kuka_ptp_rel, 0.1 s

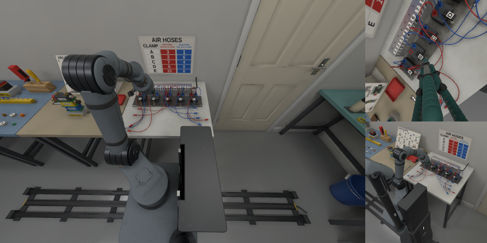R joints 43 50 9 118 -8 23 6, 150 -555 1017, -4 -55 -84, -98 20 -8, 15. Torso joints 721. Base. Head -89 52. Camera -59 94 1548, 1 -62 -79, -100 -1 0

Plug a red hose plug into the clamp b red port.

PTP_REL {A1 -2.32, A2 1.89, A3 4.08, A4 -2.76, A5 2.38, A6 -5.56, A7 5.69}
GRIP(0.5)
